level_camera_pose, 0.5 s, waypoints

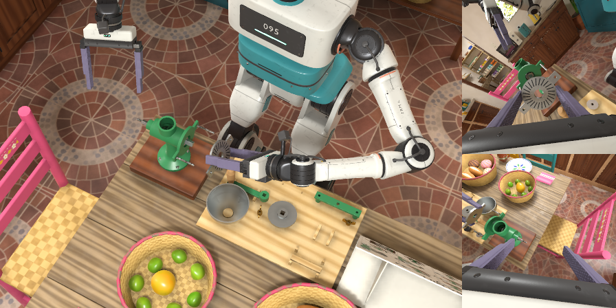R -327 1385 992, -2 87 -50, -99 5 13, 128. L -39 1497 834, -81 42 41, 59 57 57, 87. Base. Camera 1664, -1 87 49, 100 1 0
R418846498498587450401505513128 L490874458419542541559557557087 B500500500

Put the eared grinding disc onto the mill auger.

L481875463411500546535563569077
